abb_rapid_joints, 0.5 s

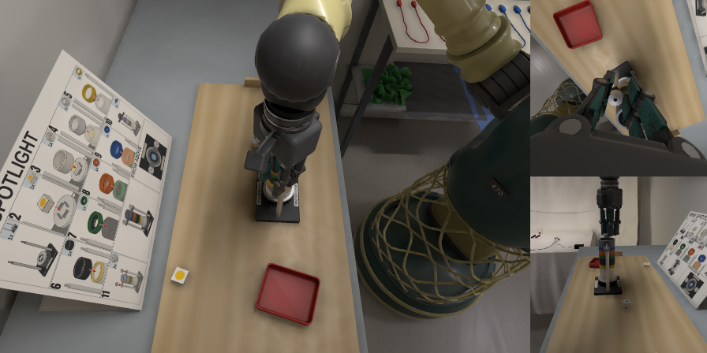R joints 135 34 60 93 -54 -87 33, 744 -143 214, 0 0 -100, 27 -96 0, 24. Torso joints 414. Camera 895 86 655, -25 -46 -85, -91 41 5
MoveAbsJ [134.9,33.6,59.8,92.8,-53.9,-87.2,32.5], vmax, fine, tool0;
g_MoveTo 23.7;
Set_torso [414.4];

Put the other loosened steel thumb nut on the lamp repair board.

MoveAbsJ [128.5,36.0,70.6,94.9,-59.3,-92.4,-24.8], vmax, fine, tool0;
g_MoveTo 17.8;
